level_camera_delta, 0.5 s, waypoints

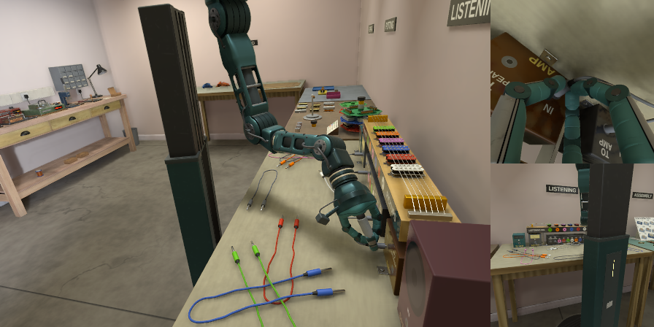R 257 459 561, 36 92 -15, 12 12 99, 5, tips 0 -18 153, 6 4 148, -7 4 150. Base. Camera 505, -4 38 92, 100 10 0

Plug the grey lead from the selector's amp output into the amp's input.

R513501496500500499508t500525486i480488484m524487479
